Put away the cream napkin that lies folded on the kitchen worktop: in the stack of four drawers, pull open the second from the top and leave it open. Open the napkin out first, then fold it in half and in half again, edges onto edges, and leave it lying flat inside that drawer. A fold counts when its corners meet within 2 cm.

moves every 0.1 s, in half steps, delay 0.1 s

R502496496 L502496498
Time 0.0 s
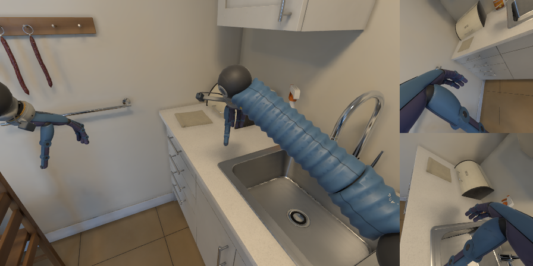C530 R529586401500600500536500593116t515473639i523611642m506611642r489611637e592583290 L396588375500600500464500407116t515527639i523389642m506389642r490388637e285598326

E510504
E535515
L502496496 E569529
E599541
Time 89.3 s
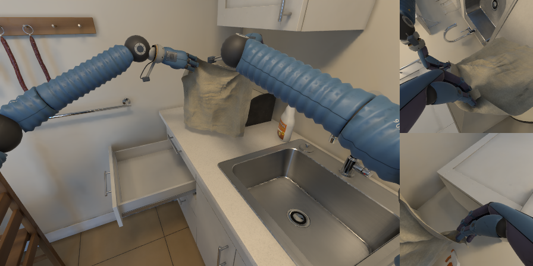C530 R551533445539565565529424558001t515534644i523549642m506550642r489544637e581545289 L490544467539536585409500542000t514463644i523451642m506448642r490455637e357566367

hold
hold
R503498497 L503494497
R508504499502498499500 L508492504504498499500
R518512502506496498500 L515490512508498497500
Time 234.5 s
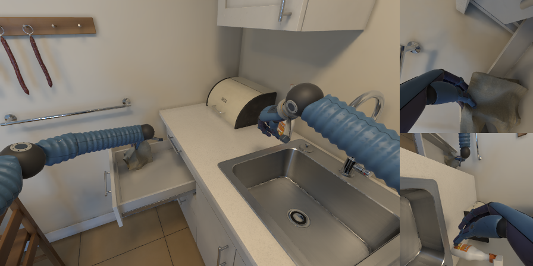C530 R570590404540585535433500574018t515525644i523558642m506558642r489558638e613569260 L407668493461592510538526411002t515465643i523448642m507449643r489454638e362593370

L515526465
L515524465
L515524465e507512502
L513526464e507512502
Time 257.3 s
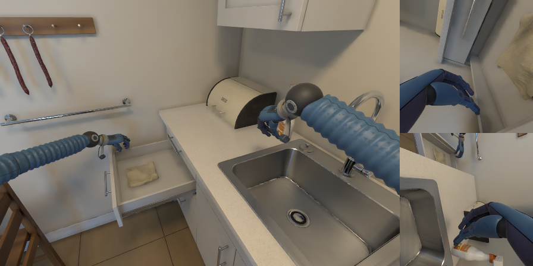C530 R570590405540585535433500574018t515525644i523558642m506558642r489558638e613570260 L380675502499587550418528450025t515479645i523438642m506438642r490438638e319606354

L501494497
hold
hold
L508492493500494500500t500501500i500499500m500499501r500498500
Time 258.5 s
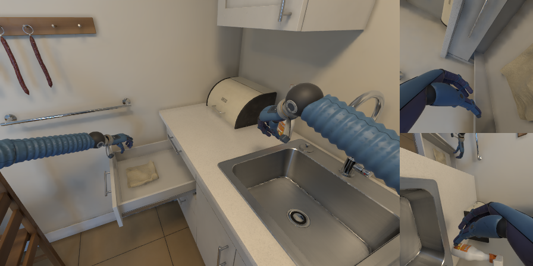C530 R570590405540585535433500574018t515525644i523558642m506558642r489558638e613570260 L387672496495590543434530431037t515485645i523432642m506432642r489432638e321588355

L531486473491470492500
L533484472490468491500
L534486469490466491500t500504500i500496500m500497500r500496500
L534490469493466492500t500508499i500493500m500493500r500493500
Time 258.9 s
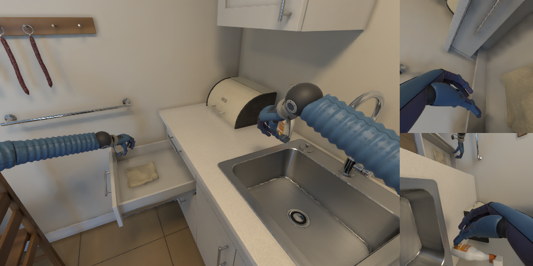C530 R570589404540585535433500574018t515525644i523558642m506558642r489558638e613570260 L394671490492593535453528416038t515485645i523432642m506432642r489432638e320590355

L533492467493468492500
L533496466490468491500
L534498465490468491500
L537502460491468492500e529502516
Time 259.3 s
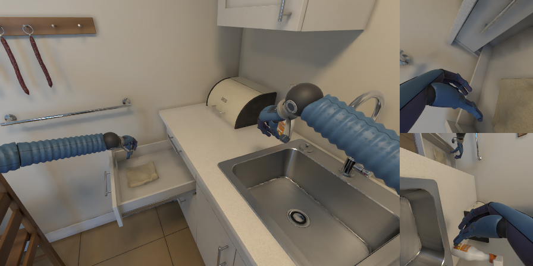C530 R570590404540585535433500574018t515525644i523558642m506558642r489558638e613570260 L400670483491596527477524406051t515492644i523425642m506425642r489425638e321592355

L536504458491468492500e529502516
L536504458491468492500e531504517
L534508459489468493500e530508515
L537506460490468491500e533508516
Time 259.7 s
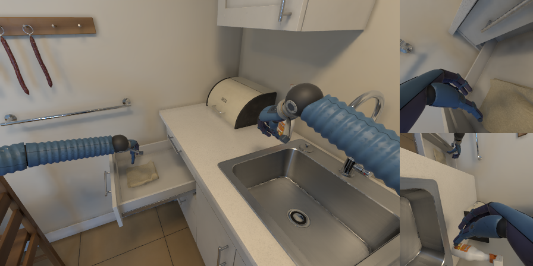C530 R570590404540585535433500574018t515525644i523558642m506558642r489558638e613570260 L408672474491598519501519402052t515492644i523425642m506425642r489425638e324592358

L536510458490470491500e533510516
L534514457491470492500e536514517
L530520458492472494500e532514514
L527528461492476494500e530518513
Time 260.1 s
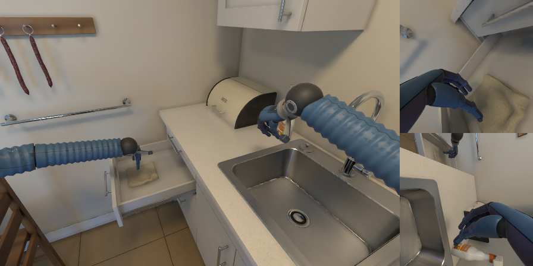C530 R570590404540585535433500574018t515525644i523558642m506558642r489558638e613570260 L415676466495599510524512404052t515492644i523425642m506425642r489425638e329593360

L522536465494482496500e525522511
L516542467495486498500e522524509
L512538473497490497500e520522508
L509532478497492497500
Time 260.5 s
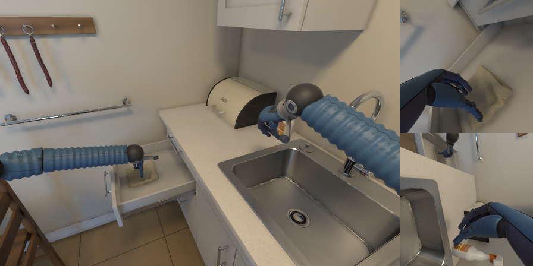C530 R570590405540585535433500574018t515525644i523558642m506558642r489558638e613570260 L419684458497600506537507407052t515492644i523425642m506425642r489425638e333597362

L507524483497494499500
hold
hold
L499494498
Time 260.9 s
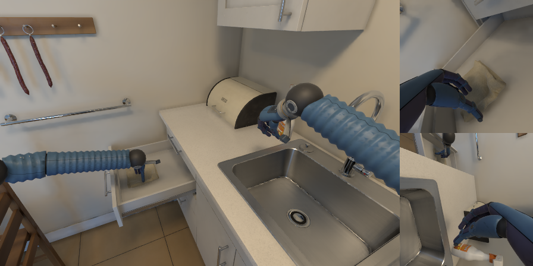C530 R570590404540585535433500574018t515525644i523558642m506558642r489558638e613570260 L421689456497600504540505409052t515492644i523425642m506425642r489425638e334599362

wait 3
L500498500
hold
L499496498
hold
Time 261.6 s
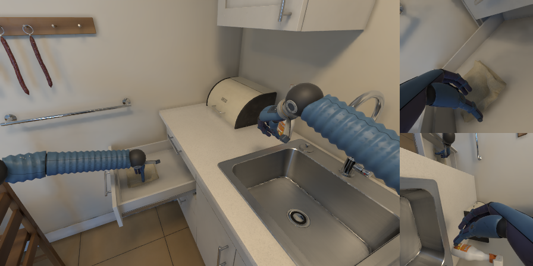C530 R570590404540585535433500574018t515525644i523558642m506558642r489558638e613570260 L420689456497600504540505409052t515492644i523425642m506425642r489425638e334599362

hold
L499498498t500498500i500502500m500502500r500502500
L499512498t500497501m500501500
L501528497t500493501i500505499m500502500
L501538497502500499500t500499500i500501500m500500501
L501542496t500502499m500501500
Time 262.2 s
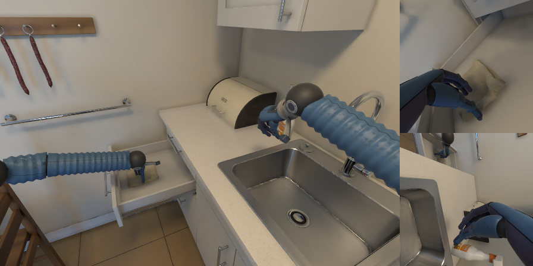C530 R570590404540585535433500574018t515525644i523558642m506558642r489558638e613570260 L420692456497600504540505409046t515488645i523428642m506427642r489427638e335601362

L501536496
L501530496
L501524497t500501500
L501520497
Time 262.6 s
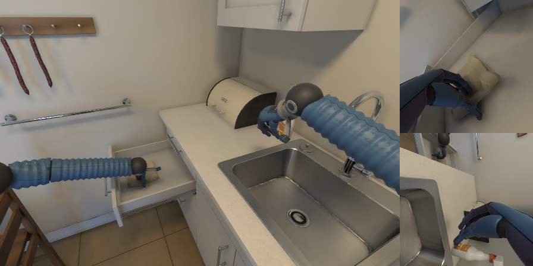C530 R570590404540585535433500574018t515525644i523558642m506558642r489558638e613570260 L420701455498600505540505409046t515489644i523428642m506427642r489427638e336606362

L501514496
L499510496
Lt501501500
hold
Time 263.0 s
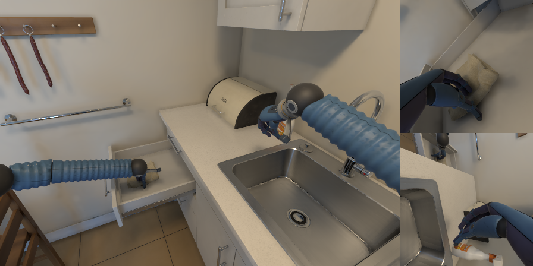C530 R570589404540585535433500574018t515525644i523558642m506558642r489558638e613570260 L421702456498600505540505409047t514489644i523428642m506427642r489427638e336607362

Lt502501500i500499500
hold
L501508496
L499502496497500499500
L499500498495500498500t501499500i500501500m500501500r500502500
L497498503t501498500r500505500
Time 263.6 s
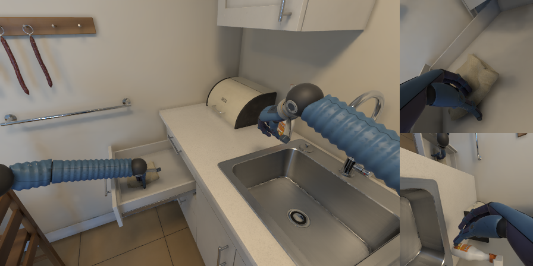C530 R570590404540585535433500574018t515525644i523558642m506558642r489558638e613570260 L421702456499600504540504409047t514489644i523427642m506427642r489427638e336607362

L494498508t500493501i500503500m500501500r500506500
L495500510500500500500t501488501i500505499m500502499
L496500508t500485501i499507498m500504499r500503500
L497500503t501486501i499506499m500505500r500503500
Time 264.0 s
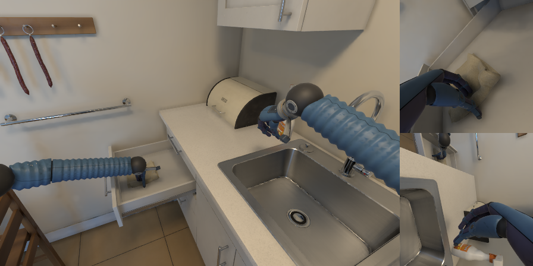C530 R570590404540585535433500574018t515525644i523558642m506558642r489558638e613570260 L420702457500600502540502408040t515485644i523432642m506429641r490433638e336607362

L497500503t501488501i500506500m500505500r500504500
L497500503t501489500i500505500m500505500r500505500
L497500503t500490500i500505500m500505500r500505500
L497500503t500490500i500505500m500505500r500504500
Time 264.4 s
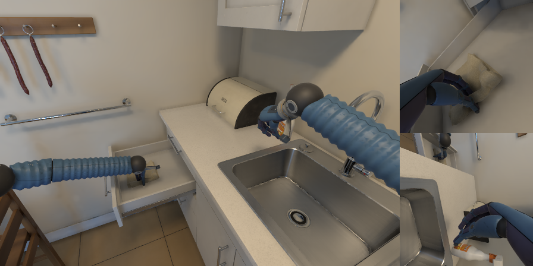C530 R570590404540585535433500574018t515525644i523558642m506558642r489558638e613570260 L419702458500600502540502408022t515475645i522439641m506435641r490437638e337607362

L498500505503500501500t500491499i500505499m500505499r500505500
L497500503t501491499i500505499m500504499r500504500
L496500501503500503500t501491499i500505499m500504500r500504500
L496500501t501490499i500505499m500504500r500504500
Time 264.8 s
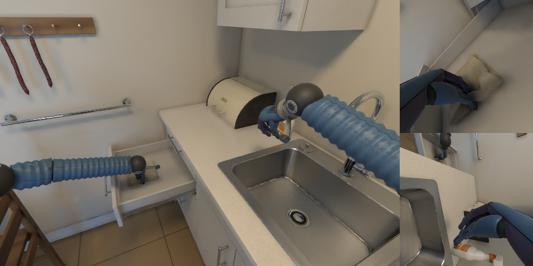C530 R570590404540585535433500574018t515525644i523558642m506558642r489558638e613570260 L419702459499600502540503408011t515469644i522444640m506441640r490443638e337607362

Lt501490499i499506499m500505500r500504500
Lt501489499i499506499r500504500
Li499506499m500504500r500503500
Lt501488499i499507498m500504499r500503500
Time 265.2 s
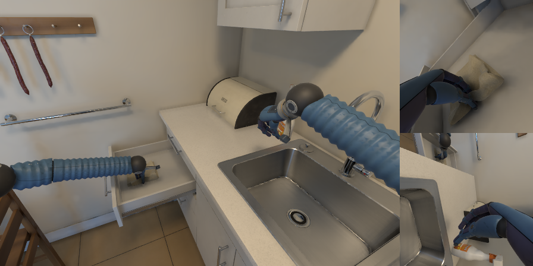C530 R570590404540585535433500574018t515525644i523558642m506558642r489558638e613570260 L419702460498600504540504408007t515468644i522446641m506445641r490448638e337607362

Lt501488499i499507498m500504499r500503500
hold
Lm500504500
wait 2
Lt501487499i499507498
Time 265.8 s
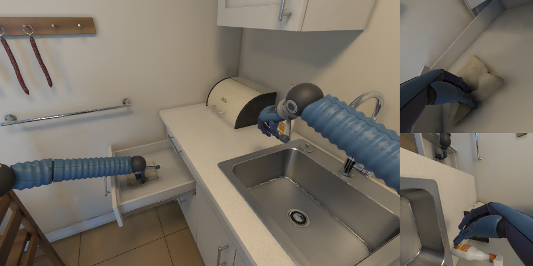C530 R570590404540585535433500574018t515525644i523558642m506558642r489558638e613570260 L419702460498600504540504408005t515467644i522448641m506447641r490452638e337607362

hold
hold
Lr500501500
L501496496
L501486496
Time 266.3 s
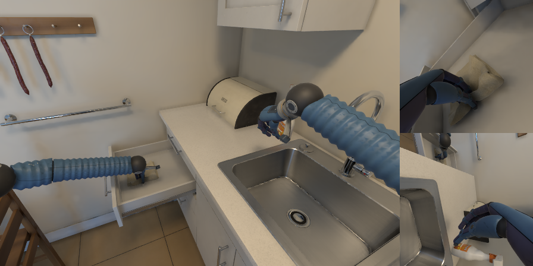C530 R570590404540585535433500574018t515525644i523558642m506558642r489558638e613570260 L419702460498600504540504408005t515467644i522448641m506447641r490452638e337607362

L501476496m500504499
L501468496t501487499i499508498r500501499
L501466496m500504499r500502499
L501466496i499508497
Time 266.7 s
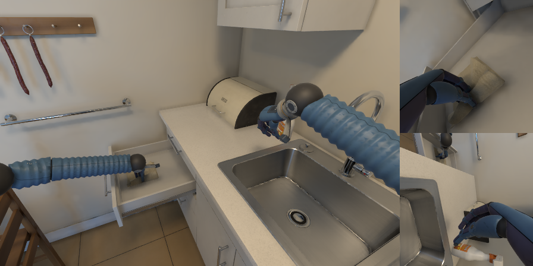C530 R570590405540585535433500574018t515525644i523558642m506558642r489558638e613570260 L419698459498600504540504408002t515465644i523448642m506448642r490452638e336606362

L502462495503498501500t501487499i499508497m500505499
L504456492504498505500e511482507
L505452490503500508500e511478507
L507450489503500509500m499504498e510480505
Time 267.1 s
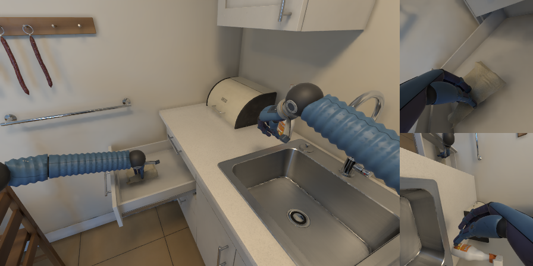C530 R570590404540585535433500574018t515525644i523558642m506558642r489558638e613570260 L419691459497600505541506409001t515465644i523449642m507449642r489453637e335603362

L507450489503500509500e510484505
L507450489503500509500e513484506
L505454490504498507500e510484505
L505458490504498507500
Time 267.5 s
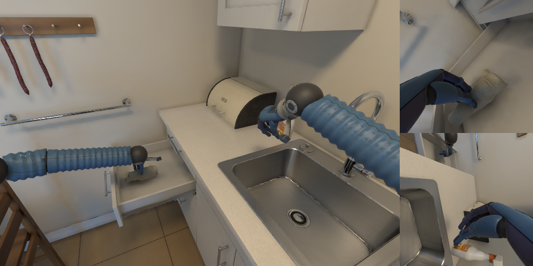C530 R570590404540585535433500574018t515525644i523558642m506558642r489558638e613570260 L420682457490599507540511409001t515465644i523449642m506449642r489453637e335598362

L503470490502500506500
L502484495
hold
hold
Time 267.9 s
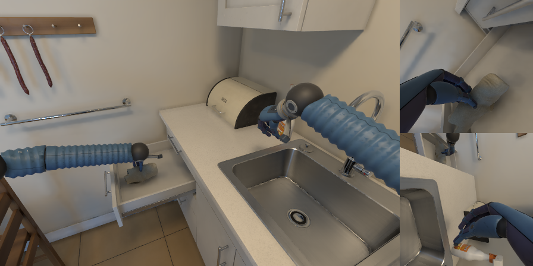C530 R570590404540585535433500574018t515525644i523558642m506558642r489558638e613570260 L421676456487599509540514409001t515465644i523449642m506449642r489453637e335595363

hold
L502482495
L505466490498500501500
L508456487496500501500
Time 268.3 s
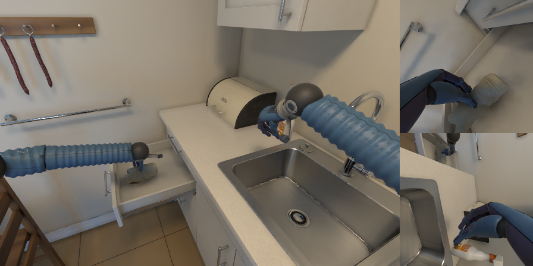C530 R570590405540585535433500574018t515525644i523558642m506558642r489558638e613570260 L421674455487599509540514409001t515465644i523449642m506449642r489453637e335595363

L509454484494500502500
L509452484494498502500e512480504
L507452485497500503500r500501500e510478503
L507452485496500501500e510480503
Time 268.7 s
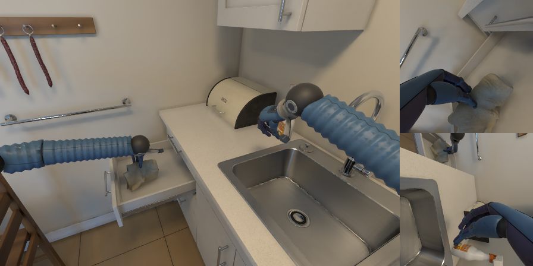C530 R570590404540585535433500574018t515525644i523558642m506558642r489558638e613570260 L423665452486599505540511409001t515465644i523449642m506449642r489453637e335591363

L507454485496500501500
L509452484496500501500
L509454482494500502500
L507456485
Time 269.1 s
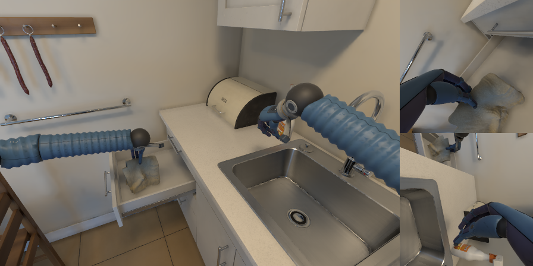C530 R570590404540585535433500574018t515525644i523558642m506558642r489558638e613569260 L424656449484599503540509409001t515465644i523449642m506449642r489453638e335587362

L506460487497500499500
L503476490
L501490496498500501500
hold
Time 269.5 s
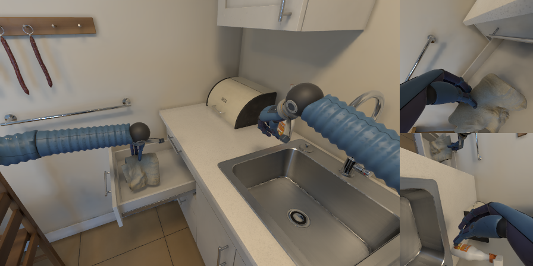C530 R570590404540585535433500574018t515525644i523558642m506558642r489558638e613569260 L425650447485599501540507409001t515465644i523449642m506449642r489453638e335584362

hold
hold
hold
hold
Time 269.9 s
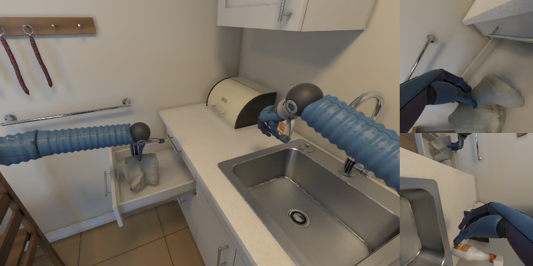C530 R570590404540585535433500574018t515525644i523558642m506558642r489558638e613570260 L425650447484599500540507409001t515465644i523449642m506449642r489453638e335584362

hold
hold
hold
hold
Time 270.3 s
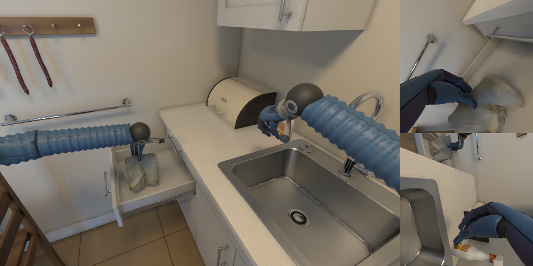C530 R570590404540585535433500574018t515525644i523558642m506558642r489558638e613569260 L425650447484599500540507409001t515465644i523449642m506449642r489453638e335584362

hold
hold
hold
hold
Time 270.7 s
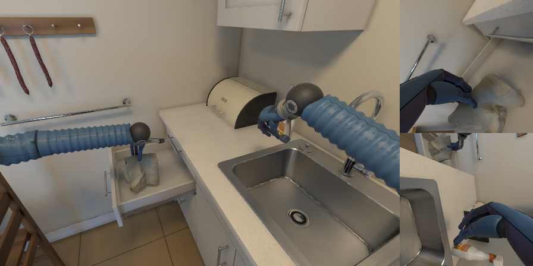C530 R570590404540585535433500574018t515525644i523558642m506558642r489558638e613569260 L425650447484599500540507409001t515465644i523449642m506449642r489453638e335584362

hold
hold
hold
hold
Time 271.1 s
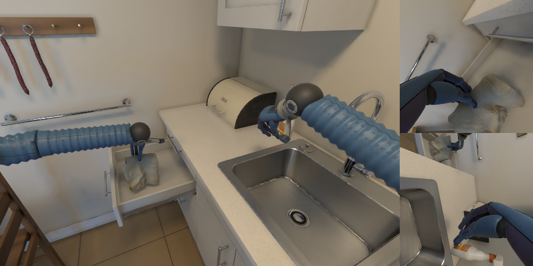C530 R570590404540585535433500574018t515525644i523558642m506558642r489558638e613569260 L425650447484599500540507409001t515465644i523449642m506449642r489453638e335584362

hold
hold
hold
hold
hold
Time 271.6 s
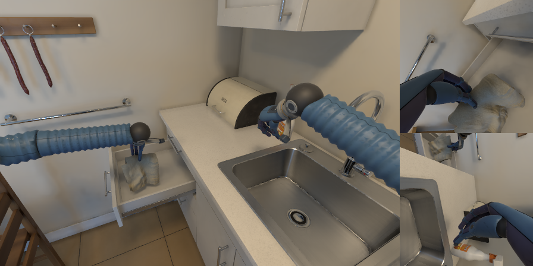C530 R570590404540585535433500574018t515525644i523558642m506558642r489558638e613569260 L425650447484599500540507409001t515465644i523449642m506449642r489453638e335584362

hold
hold
hold
L506498487
L513500476e510502505
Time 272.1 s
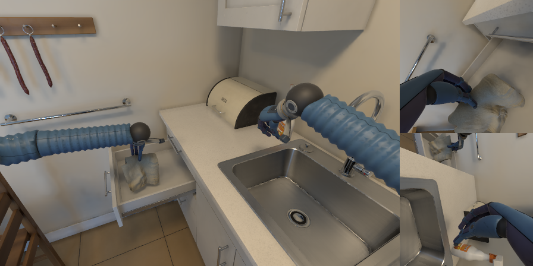C530 R570590404540585535433500574018t515525644i523558642m506558642r489558638e613569260 L425650447484599500540507409001t515465644i523449642m506449642r489453638e335584362

L517502469502500499500e510502505
L517504471e510506505
L511506483e512504504
L504516501499500498500
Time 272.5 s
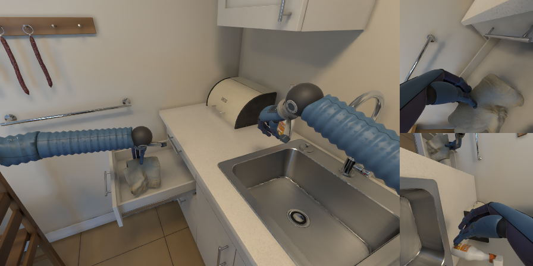C530 R570590404540585535433500574018t515525644i523558642m506558642r489558638e613570260 L429652441485599501540507409001t515465644i523449642m506449642r489453638e336584362

L497518516
L491522522501500497500
L488518527
L485514530501500497500
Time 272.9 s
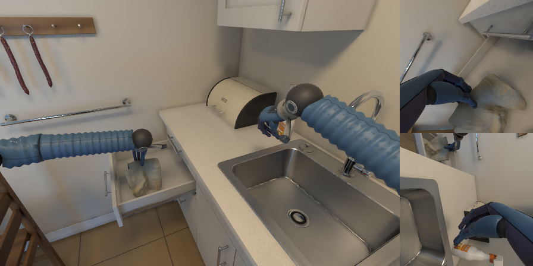C530 R570590404540585535433500574018t515525644i523558642m506558642r489558638e613569260 L428657445486599501540507409001t515465644i523449642m506449642r489453638e336586363

L485514530
L485514530499500498500
L487516530499500498500
L486516532
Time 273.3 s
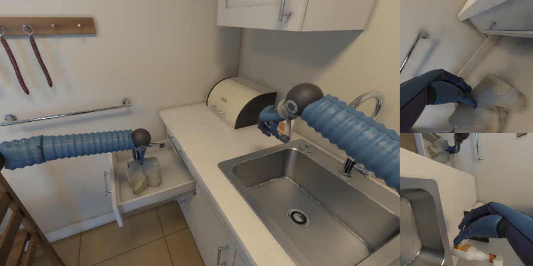C530 R570590404540585535433500574018t515525644i523558642m506558642r489558638e613569260 L425661452487599501540506409001t515465644i523449642m506449642r489453638e337588363

L484516533501500497500
L484518533499500496500e515514507
L482520534e515512506
L483522536499500498500e520516508
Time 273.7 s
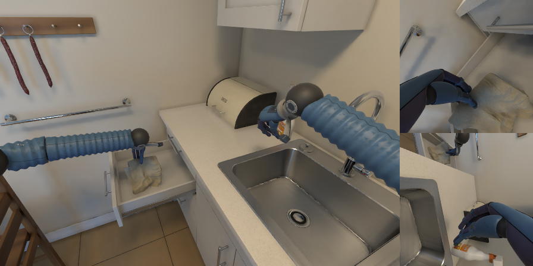C530 R570590404540585535433500574018t515525644i523558642m506558642r489558638e613570260 L422665460489599500541504409001t515465644i523449642m506449642r489453638e338591364

L483520537e519516506
L483524536499500498500e522520507
L483524536499500496500e522520507
L483524536499500496500
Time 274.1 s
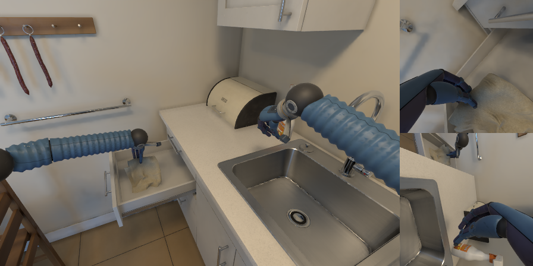C530 R570590404540585535433500574018t515525644i523558642m506558642r489558638e613570260 L418671468490600498541502409001t515465644i523449642m506449642r489453638e340593365

L484526533499500498500
L484526535499500498500
L483526536499500496500
L484528533497500497500
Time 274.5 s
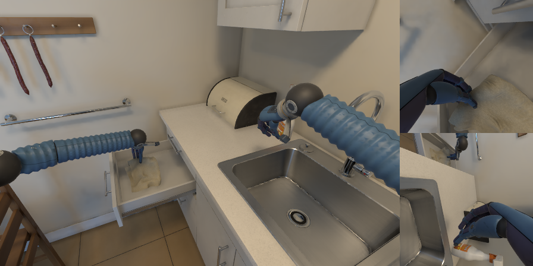C530 R570590404540585535433500574018t515525644i523558642m506558642r489558638e613570260 L415677476493600497541500409001t515465644i523449642m506449642r489453638e344597366

L484528533
L486526532499500498500
L484526529499500496500
L488524525
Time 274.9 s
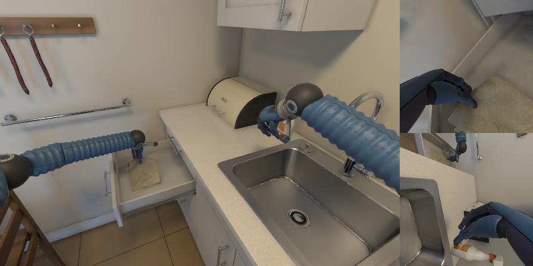C530 R570590404540585535433500574018t515525644i523558642m506558642r489558638e613570260 L411684483495600494541497409001t515465644i523449642m506449642r489453638e348601367

L488522525499500498500
L487522524497500499500e541518509
L489520523
L491518522499500498500
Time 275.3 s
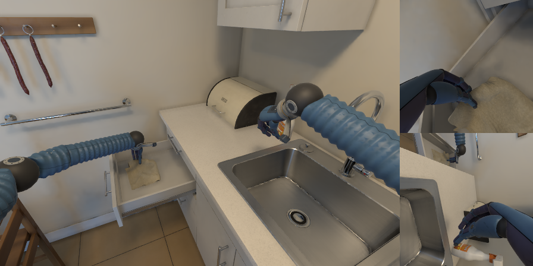C530 R570590404540585535433500574018t515525644i523558642m506558642r489558638e613570260 L409690488496600492541495409001t515465644i523449642m506449642r489453638e353605368

L490520520499500496500
L490520520499500496500
L489522518497500499500
L491518516
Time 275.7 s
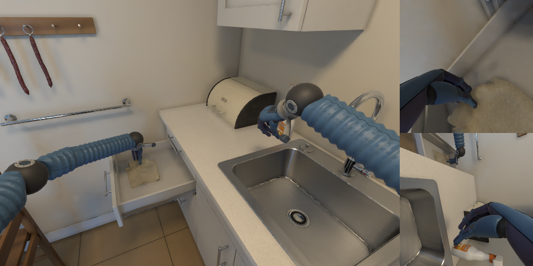C530 R570590404540585535433500574018t515525644i523558642m506558642r489558638e613570260 L407695493499600491540492409001t515465644i523449642m506449642r489453638e359609369

L497508510
hold
L499494498
hold
